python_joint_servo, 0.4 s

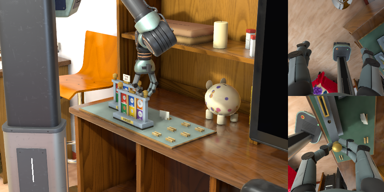R joints -27 37 117 32 -85 76, 287 -360 168, 1 0 -100, 50 -87 1, 14, tips 0 -15 144, 12 14 145, -12 16 145. L joints 37 -9 68 -8 -106 93, 598 165 285, 0 0 -100, 0 -100 0, 126, tips 0 75 145, 12 -74 147, -12 -74 147. Torso joints 945. Base. Camera -1648 -490 741, 95 7 -29, 7 -100 0
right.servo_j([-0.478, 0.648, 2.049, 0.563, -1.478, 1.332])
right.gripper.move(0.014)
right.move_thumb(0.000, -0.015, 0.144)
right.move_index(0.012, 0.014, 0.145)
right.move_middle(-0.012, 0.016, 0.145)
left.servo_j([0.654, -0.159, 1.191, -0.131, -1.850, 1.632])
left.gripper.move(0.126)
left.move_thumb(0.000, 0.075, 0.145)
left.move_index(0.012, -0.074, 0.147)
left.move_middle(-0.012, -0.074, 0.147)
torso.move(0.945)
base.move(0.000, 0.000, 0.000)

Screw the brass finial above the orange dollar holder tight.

right.servo_j([-0.476, 0.647, 2.051, 0.566, -1.488, 1.350])
right.gripper.move(0.017)
right.move_thumb(0.000, -0.018, 0.144)
right.move_index(0.012, 0.017, 0.145)
right.move_middle(-0.012, 0.019, 0.146)
left.servo_j([0.653, -0.159, 1.195, -0.132, -1.852, 1.631])
